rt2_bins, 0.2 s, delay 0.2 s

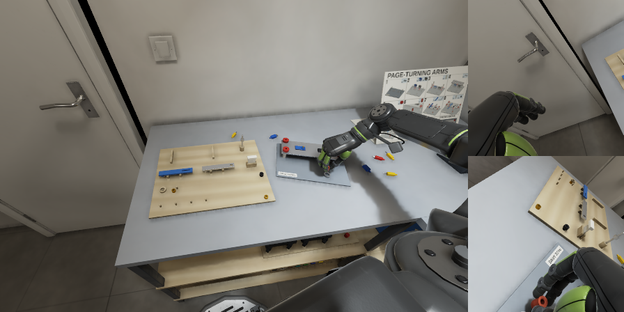R 372 -518 63, 0 0 -100, 32 95 0, 5, tips 15 36 125, 24 57 126, 6 56 125, -10 42 57, -22 42 52. L 377 272 376, 0 0 -100, -100 0 0, 96, tips 15 12 123, 21 -106 124, 4 -106 125, -13 -107 122, -28 -104 102. Base. Head -23 46. Camera 95 -33 575, 64 -27 -72, -39 -92 0

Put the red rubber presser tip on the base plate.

0 128 128 124 127 128 128 255 128 128 128 128 128 128 128 128 128 128 128 128 128 128 128 128 128 128 128 128 128 0 128 128 128 128 128 128 128 128 128 128 128 128 128 128 128 128 128 128 128 128
